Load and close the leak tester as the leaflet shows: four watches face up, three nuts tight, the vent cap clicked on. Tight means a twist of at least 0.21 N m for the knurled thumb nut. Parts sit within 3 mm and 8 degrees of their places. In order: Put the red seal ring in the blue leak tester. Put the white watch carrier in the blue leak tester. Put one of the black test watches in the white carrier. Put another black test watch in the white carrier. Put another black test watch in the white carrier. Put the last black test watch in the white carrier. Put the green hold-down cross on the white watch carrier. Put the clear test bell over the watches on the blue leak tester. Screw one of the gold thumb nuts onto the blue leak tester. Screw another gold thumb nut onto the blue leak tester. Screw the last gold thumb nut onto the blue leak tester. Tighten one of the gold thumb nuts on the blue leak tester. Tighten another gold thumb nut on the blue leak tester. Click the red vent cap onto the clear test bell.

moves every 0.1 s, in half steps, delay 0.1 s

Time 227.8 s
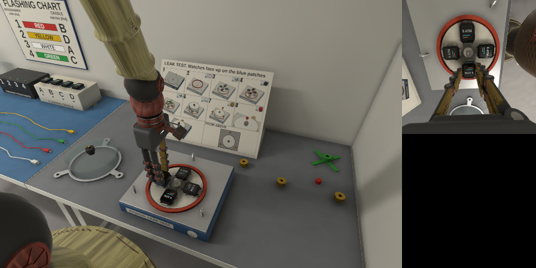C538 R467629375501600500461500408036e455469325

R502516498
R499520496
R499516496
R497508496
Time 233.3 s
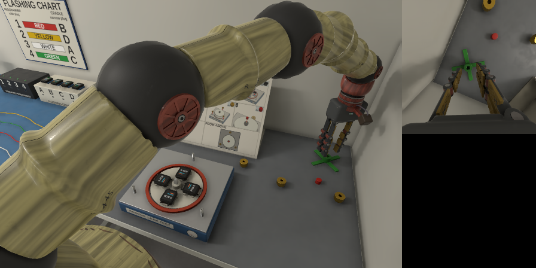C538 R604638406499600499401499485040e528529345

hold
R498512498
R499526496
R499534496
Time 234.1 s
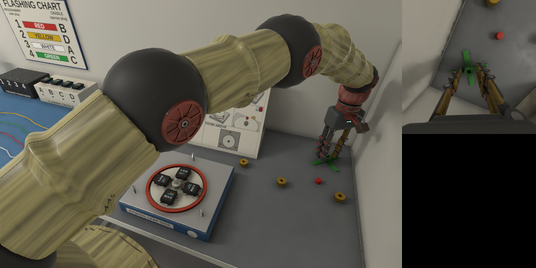C538 R605645406499600499401499485040e529534345

hold
hold
R496496499500500500460
R496496499
hold
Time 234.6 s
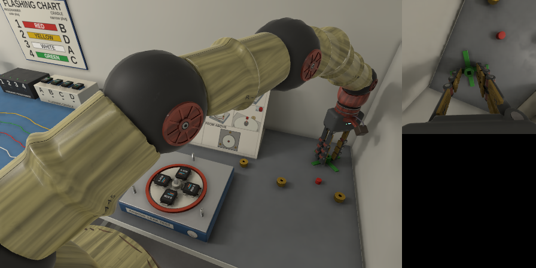C538 R605646406499600500401499485040e529535345

hold
hold
hold
hold
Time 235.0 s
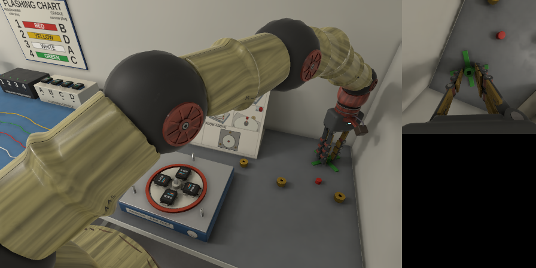C538 R605646406499600499401499485029e529535345

hold
hold
hold
R496492499
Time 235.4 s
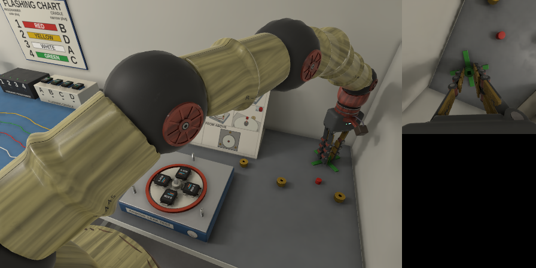C538 R605646406499600499401499485024e529535345

R496478499
R494462499
R496450501
R496450499
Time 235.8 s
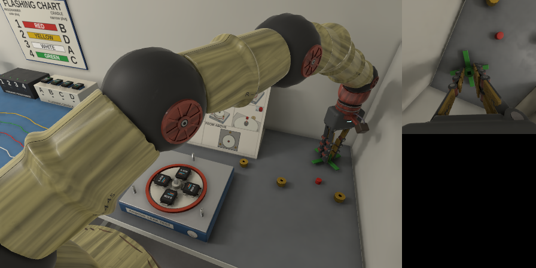C538 R605643406500600500401500485024e528532345

R498464500
hold
R496498499
hold
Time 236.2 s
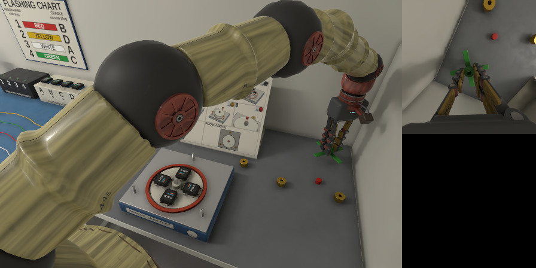C538 R605636406499600500401499485024e528529345

hold
hold
R496494499
R494494499
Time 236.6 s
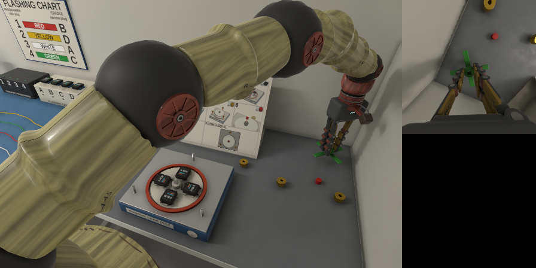C538 R605637406499600500401499485024e528529345

hold
hold
hold
R473492492500504498500
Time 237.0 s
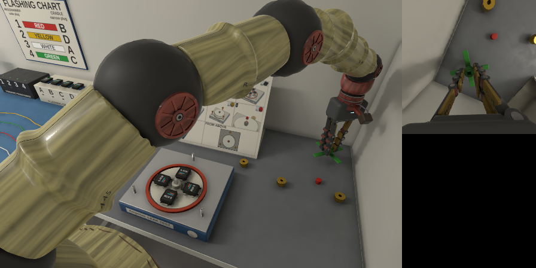C538 R604636406499600499401499485024e528528345

R443488486500508498500
R416480477500510500500
R403476473500514500500
R395480470500516502500
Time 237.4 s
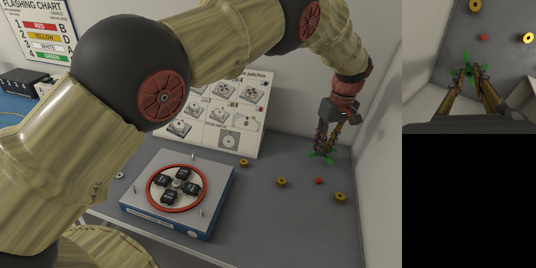C538 R595635404500600500401500489024e522517343

R393482469498518502500
R390486467498516502500
R392488467498516502500
R390486465498518502500
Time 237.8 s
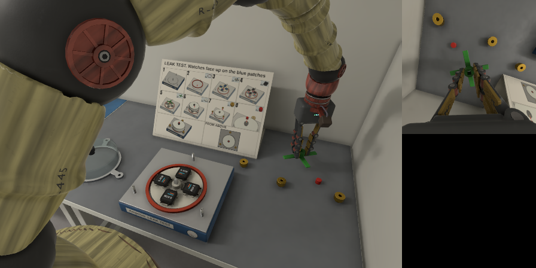C538 R577632399501600500400501499024e511500340

R390482465498518502500
R390480465500518502500
R392482465500516502500
R392482467498516502500
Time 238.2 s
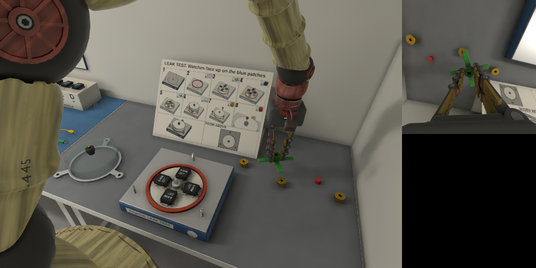C538 R552630391501600500401501513024e499488335

R391480469498516502500
R393482469498518502500
R394484466500518502500
R394486466500518502500
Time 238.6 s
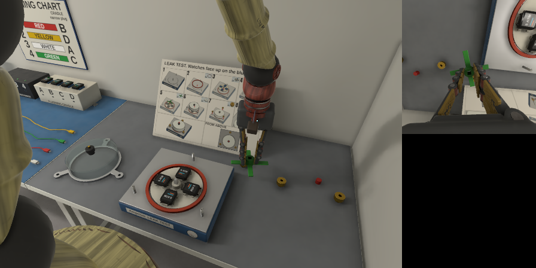C538 R530626385501600500403501525024e486478330

R394484466500516502500
R393482469498516502500
R393480469498518502500
R393482469498518502500
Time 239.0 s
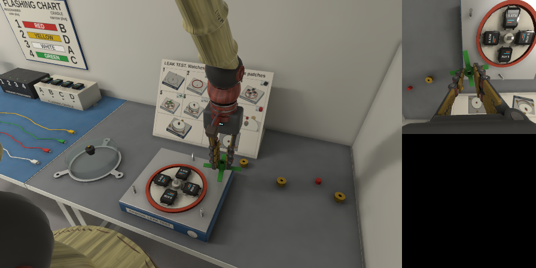C538 R511624379501600500406501535024e474471325

R393484469500516502500
R401486469501516504500
R413490472501514504500
R437502481501510504500
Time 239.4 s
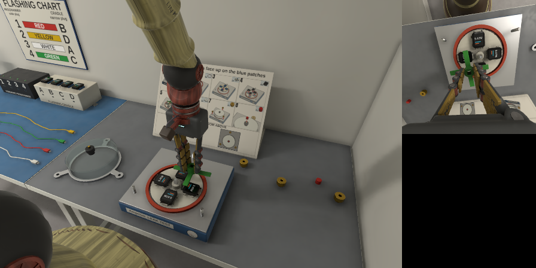C538 R487621373501600500412501547024e462465318

R458514490
R481512497
hold
R500496498500500500500
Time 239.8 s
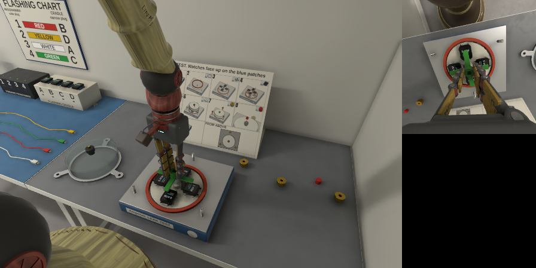C538 R477623370500600500414500551024e459465318

hold
hold
hold
hold
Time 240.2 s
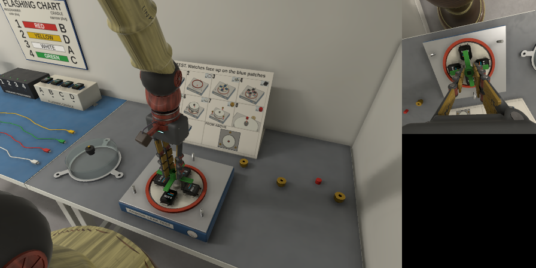C538 R477623370500600499414500551024e459465318

hold
R504498497
R506498497
hold
R502498498
